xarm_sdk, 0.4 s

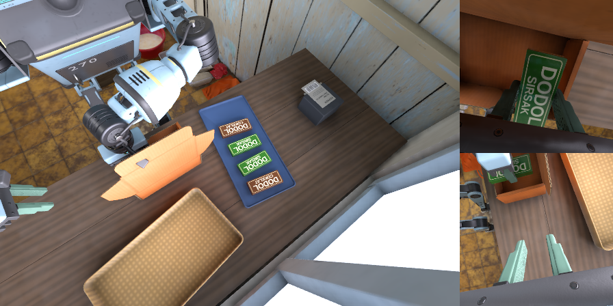R 543 -266 237, -1 37 -93, 100 1 0, 30. L 501 -66 105, 0 0 -100, 0 -100 0, 47. Base. Camera 852 -18 764, -29 28 -91, 58 81 7
right.set_servo_cartesian([542.5, -265.6, 237.3, -179.7, -21.7, 90.2])
right.set_gripper_position(234)
left.set_servo_cartesian([501.4, -66.2, 104.6, -179.9, 0.2, -0.2])
left.set_gripper_position(365)
base.move(0.0, 0.0, 0.0)

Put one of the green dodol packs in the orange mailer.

right.set_servo_cartesian([542.7, -265.9, 237.4, -179.8, -21.7, 90.2])
left.set_servo_cartesian([508.9, -66.0, 83.5, -180.0, 0.2, 0.0])
left.set_gripper_position(348)
